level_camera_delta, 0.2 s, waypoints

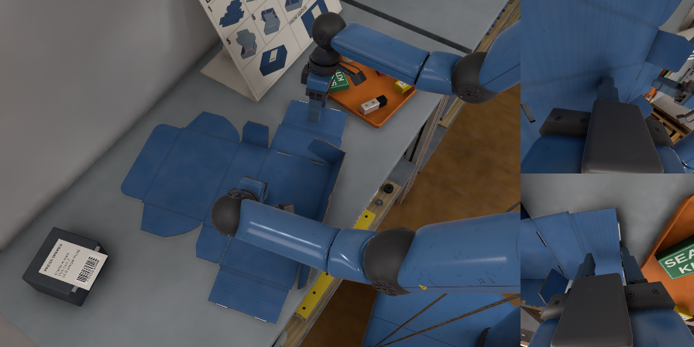R 102 991 806, -7 98 -17, 33 19 92, 50. L -38 1003 576, 22 75 62, 26 -66 71, 0. Base. Camera 1818, -3 85 53, 100 4 0

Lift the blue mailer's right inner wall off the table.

R491484482502500499499 L503518500497500500501 B500500499
